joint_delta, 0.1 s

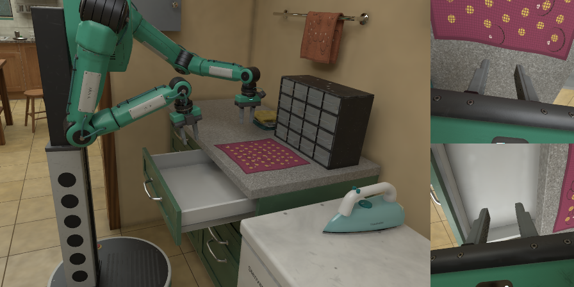R joints -19 -8 -15 131 -12 -101 83, 350 -133 1011, 21 5 -98, 95 24 21, 40. L joints 53 14 -65 73 52 -90 -30, 639 56 1015, 0 -1 -100, -99 -17 0, 39. Torso joints 904. Base. Camera 151 -1316 1485, 23 90 -38, 97 -23 5

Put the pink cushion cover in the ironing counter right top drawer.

R582499540444524464494500 L500500500501500500501500 B500500500
